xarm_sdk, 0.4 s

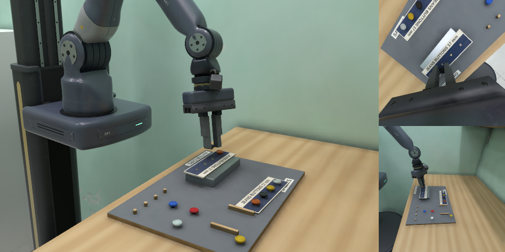R 493 6 72, 20 -9 -98, -43 -90 0, 15. Camera 934 -668 355, -58 76 -29, 80 61 2
arm.set_servo_cartesian([492.8, 6.0, 72.2, -179.7, -12.7, -25.6])
arm.set_gripper_position(119)

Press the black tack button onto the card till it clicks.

arm.set_servo_cartesian([484.9, 5.9, 62.0, -179.8, -12.7, -26.6])
arm.set_gripper_position(0)
